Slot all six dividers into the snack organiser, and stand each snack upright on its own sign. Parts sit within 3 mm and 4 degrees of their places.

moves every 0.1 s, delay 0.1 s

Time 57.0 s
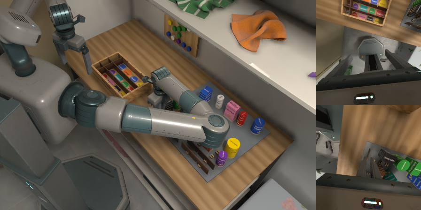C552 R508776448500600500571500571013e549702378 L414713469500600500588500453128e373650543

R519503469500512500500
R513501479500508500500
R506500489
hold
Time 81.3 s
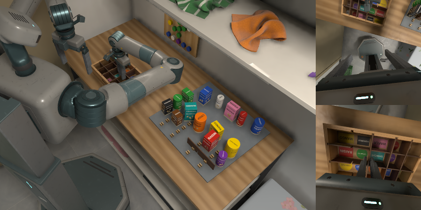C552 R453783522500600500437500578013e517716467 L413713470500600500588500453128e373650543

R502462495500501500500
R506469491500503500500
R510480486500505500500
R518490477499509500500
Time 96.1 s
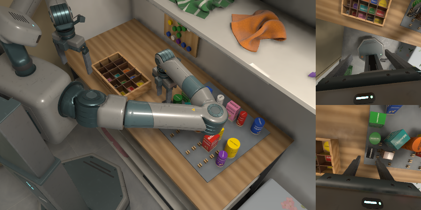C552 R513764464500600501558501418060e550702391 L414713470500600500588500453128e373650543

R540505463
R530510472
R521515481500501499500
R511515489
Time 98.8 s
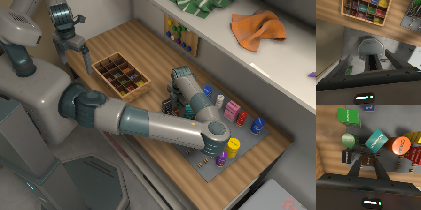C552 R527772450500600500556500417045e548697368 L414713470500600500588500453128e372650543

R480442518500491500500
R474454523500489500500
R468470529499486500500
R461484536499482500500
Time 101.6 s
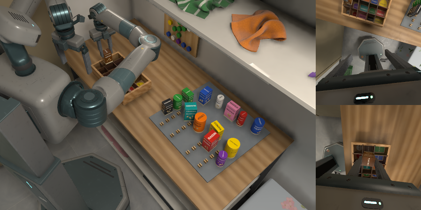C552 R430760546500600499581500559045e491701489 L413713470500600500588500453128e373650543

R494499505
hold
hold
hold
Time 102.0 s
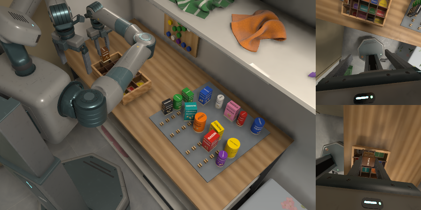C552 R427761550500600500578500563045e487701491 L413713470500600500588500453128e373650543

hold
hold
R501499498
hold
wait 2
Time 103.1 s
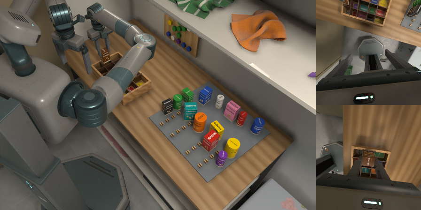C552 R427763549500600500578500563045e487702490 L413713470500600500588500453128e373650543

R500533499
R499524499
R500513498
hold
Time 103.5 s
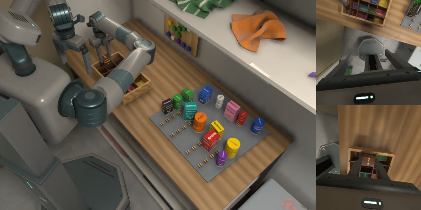C552 R427775550500600500578500563045e487709490 L413713470500600500588500453128e373650543

hold
hold
R500499499500500500508
hold
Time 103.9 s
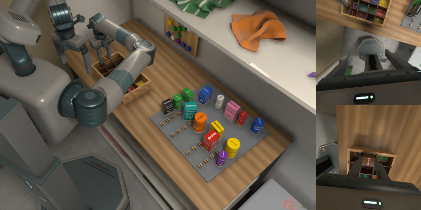C552 R427777549500600500578500563045e487710489 L413713470500600500588500453128e373650543

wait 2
R500496499
R500484499
R500470499
R503462498
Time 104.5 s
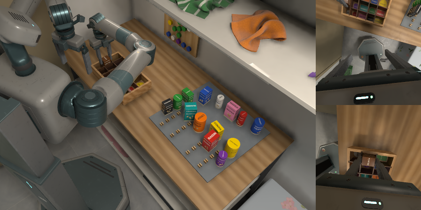C552 R427776549500600500578500563053e487709489 L413713470500600500588500453128e373650543

R508464494
R523475486
R539488478500500500495
R553497471
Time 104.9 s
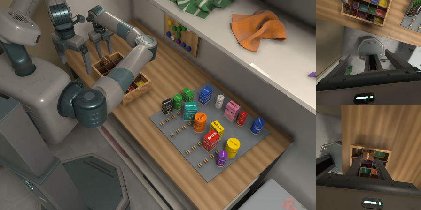C552 R430764548500600500578500563053e490703489 L413713470500600500588500453128e373650543

R560501468500501501500
R563502466
R563502465
R562502465
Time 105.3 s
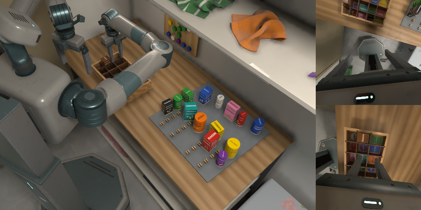C552 R448764538500600501578500562048e508703478 L413713470500600500588500453128e373650543

R562503465499501499500
R562503466
R562503466
R562502466
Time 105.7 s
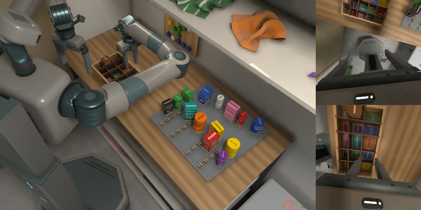C552 R469765526500600501579500562048e525704462 L413713470500600500588500453128e373650543

R562502466500501500500
R563502466
R562502466
R562502466
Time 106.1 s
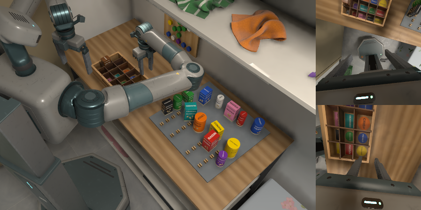C552 R491766515500600501579500561048e537704444 L414713470500600500588500453128e373650543

R561502466499501500500
R562502466
R562502466
R562502466
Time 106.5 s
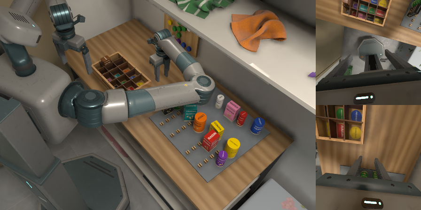C552 R512767503499600500580500560048e545703425 L414713470500600500588500453128e373650543

R560502467500501499500e511493454
R555501470
R548501473
R538501479
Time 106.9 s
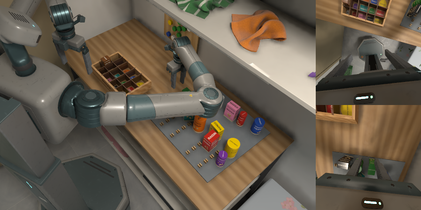C552 R532768492499600500580500560048e549701409 L414713470500600500588500453128e373650543

R529501484
R517500491
R507499495
hold
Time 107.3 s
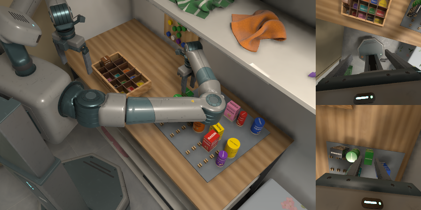C552 R543769486500600500580500560048e550700401 L414713470500600500588500453128e373650543

R499498499
hold
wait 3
R498498501
R497498501
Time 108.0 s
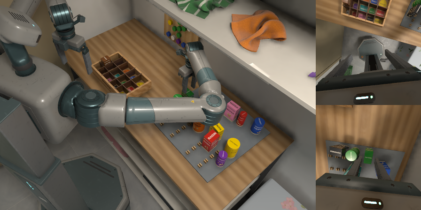C552 R544769485500600500580500560048e550700401 L414713470500600500588500453128e373650543

hold
hold
hold
R499507499
R499514499500501500500
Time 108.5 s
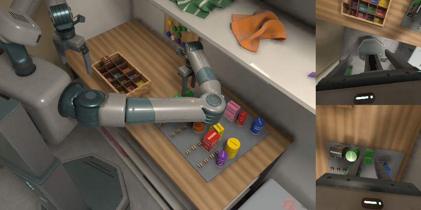C552 R544769486500600500580500560048e550700401 L414713470500600500588500453128e373650543

R499521499
R499521500
R498519500
R498515500
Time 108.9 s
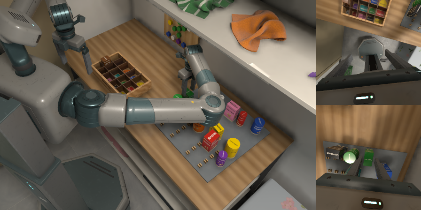C552 R544775486500600500581500559048e550703401 L414713470500600500588500453128e373650543

R498509499
R499504499
hold
hold
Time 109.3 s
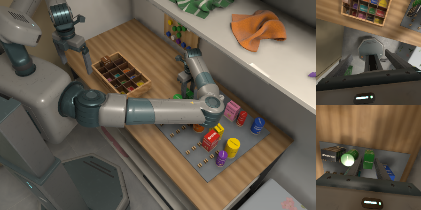C552 R543779486500600500581500559048e550704401 L414713470500600500588500453128e373650543

R499499500500500500482
hold
hold
hold
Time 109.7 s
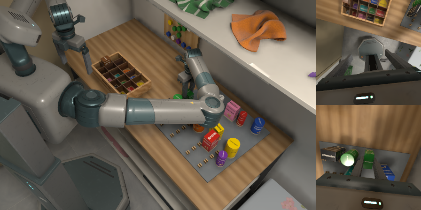C552 R544779486500600500581500559034e550704401 L414713470500600500588500453128e373650543

R497497500
R493487503500502500496
R486475508500505500500
R473467518500511500500
R461467526500516500500e497490532
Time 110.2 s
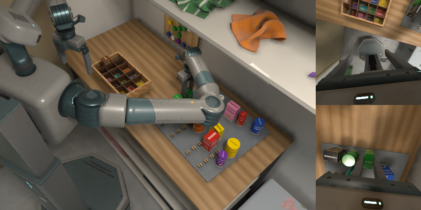C552 R542776487500600500582500557033e550704402 L414713470500600500588500453128e373650543

R451471533500519500500e494493542
R447476536500521500500
R445479537500522500500
R444481537500523500500
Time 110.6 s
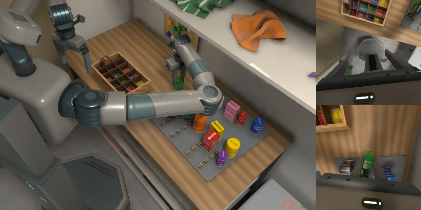C552 R530767495500600500591500542033e548701414 L414713470500600500588500453128e373650543

R444482536500523500500
R443483537500523500500
R443484537501523500500
R443486538501523500500
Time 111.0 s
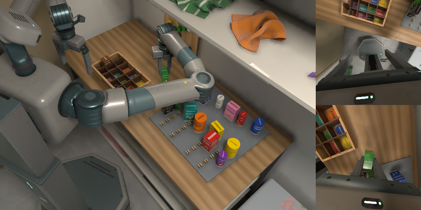C552 R510761510500600500599500514033e543701432 L414713470500600500588500453128e373650543

R443490538501523500500
R443493538500523500500
R442494538500523500500e463496554
R443494538500524500500
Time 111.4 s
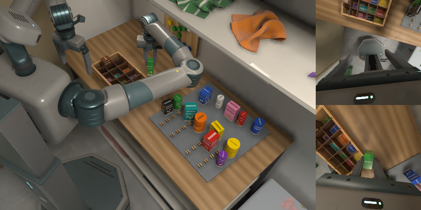C552 R494757521500600500600500490033e534701450 L414713470500600500588500453128e373650543

R443494538501524500500
R443495537501523500500
R443495537501523500500
R443495537501523500500
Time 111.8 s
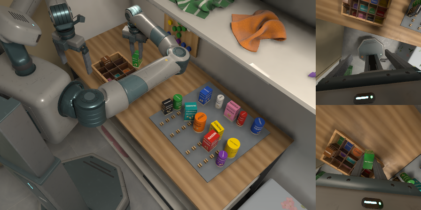C552 R473756536500600500592500460033e521699467 L414713470500600500588500453128e373650543

R444495538501523500500
R445495537501522500500
R450495533501521500500
R456495528501518500500
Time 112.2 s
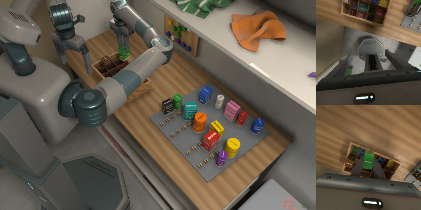C552 R454755550500600500578500438033e504698482 L413713470500600500588500453128e373650543

R466496522501514500500
R474497516501511500500
R485498509
hold
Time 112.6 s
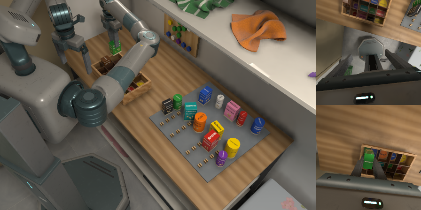C552 R441753559500600500565500424033e490696490 L413713470500600500588500453128e373650543

hold
R500499499500500500500
R500499499
hold
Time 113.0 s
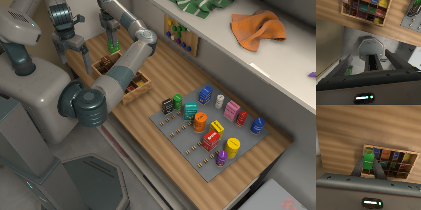C552 R440753560500600501563501422033e488696490 L413713470500600500588500453128e373650543

hold
hold
hold
R501499498
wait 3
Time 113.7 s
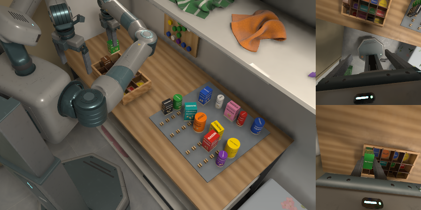C552 R440753560500600500563500422033e488696490 L413713470500600500588500453128e373650543

hold
R500509499
R501521500
R501534499
R500541499
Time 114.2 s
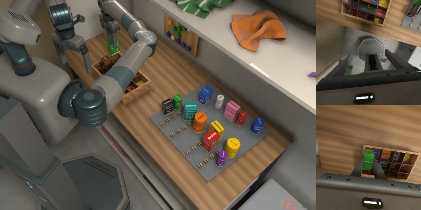C552 R440756560500600500563500422033e488698490 L413713470500600500588500453128e373650543

R500542499
R500541499
R499532499
R499523499
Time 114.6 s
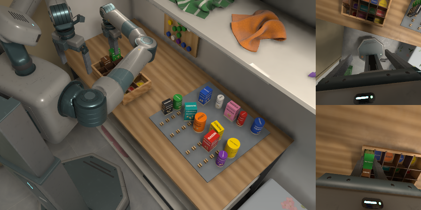C552 R440770560500600500563500422033e488706490 L413713470500600500588500453128e373650543

R500512499
hold
hold
hold
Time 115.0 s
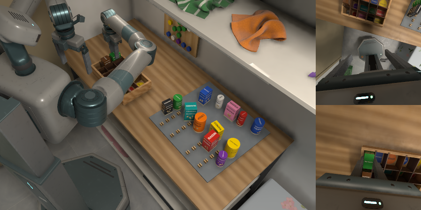C552 R440777560500600500563500423033e487709489 L413713470500600500588500453128e373650543

R500499498500500499510
R500499499500500499508
hold
hold
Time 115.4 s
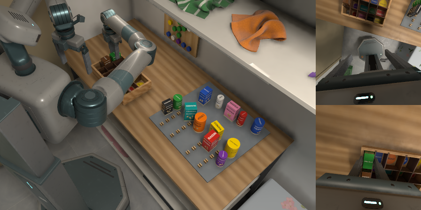C552 R440777560500600500563500422041e487709489 L413713470500600500588500453128e373650543

R500497499
R500485498
R500472498
R502463498
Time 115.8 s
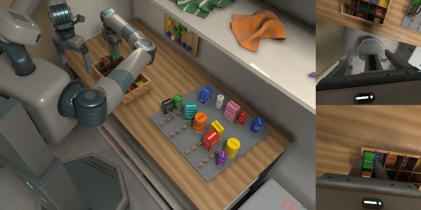C552 R440775560501600500563500422041e487708489 L413713470500600500588500453128e373650543

R506463495500498500500
R519473488500493500500
R533485480500488500531
R547495472500483500500
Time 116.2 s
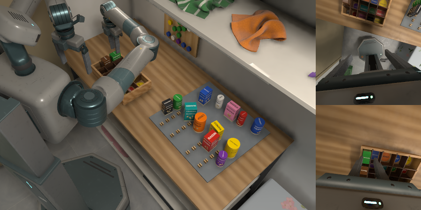C552 R443764558501600501566500425042e491702489 L413713470500600500588500453128e373650543

R555499468499480500500
R559501465499479500500
R559501465499479500500
R558501465499479500500
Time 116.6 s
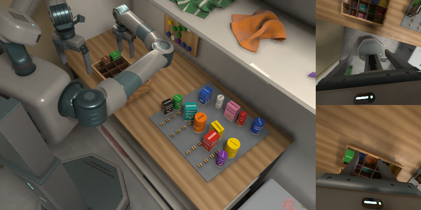C552 R462764547501600501581500442072e507702479 L413713470500600500588500453128e373650543

R558501465499478500500
R558501466499478500500
R559501466500478500500
R558501466500479500500
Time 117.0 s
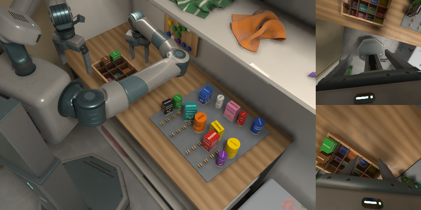C552 R481764536501600501593500465072e523702465 L413713470500600500588500453128e373650543

R558501465500479500500
R558501466499479500500
R558501466499479500500
R558501466499478500500
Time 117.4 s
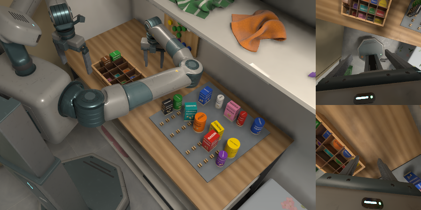C552 R501765524500600501599500489072e535701448 L414713470500600500588500453128e373650543

R558501465500478500500
R558500465500478500500
R558500466500479499500
R558500467500479499500
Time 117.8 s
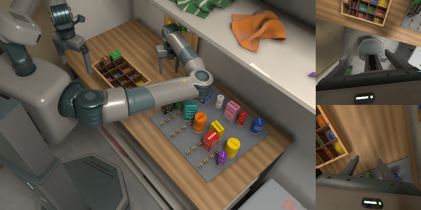C552 R521766512499600501599500514072e543701432 L414713470500600500588500453128e373650543

R558501467499479499500
R558501466499478500500
R558500466500478500500
R557500466500479500500
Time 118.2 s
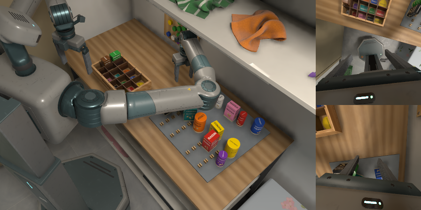C552 R541766501500600500592500538072e548700418 L414713470500600500588500453128e373650543

R555500467500479499500
R550500470500481499500
R544500474500483499500
R535500479500487499500
